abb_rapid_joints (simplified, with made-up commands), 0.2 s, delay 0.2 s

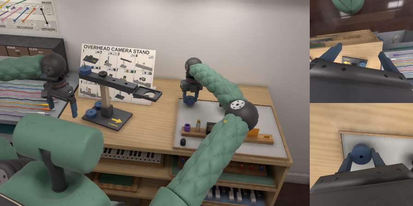R joints 107 17 -113 66 -68 81 7, 969 -45 43, -1 0 -100, 60 -80 0, 53. L joints 140 73 -100 141 129 -102 72, 394 300 237, 0 0 -100, 0 100 0, 110. Torso joints 472. Base. Camera -276 -446 966, 72 36 -59, 45 -89 2
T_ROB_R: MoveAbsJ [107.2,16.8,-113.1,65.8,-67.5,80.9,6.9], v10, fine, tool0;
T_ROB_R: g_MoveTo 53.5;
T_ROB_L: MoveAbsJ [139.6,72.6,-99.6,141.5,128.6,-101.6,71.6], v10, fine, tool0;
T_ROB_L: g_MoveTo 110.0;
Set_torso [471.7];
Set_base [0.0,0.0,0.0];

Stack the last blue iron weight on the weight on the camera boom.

T_ROB_R: MoveAbsJ [111.7,15.0,-110.5,67.5,-65.3,85.2,11.4], v300, fine, tool0;
T_ROB_R: g_MoveTo 43.4;
T_ROB_L: MoveAbsJ [139.5,72.7,-99.7,141.5,128.5,-101.6,71.6], v10, fine, tool0;
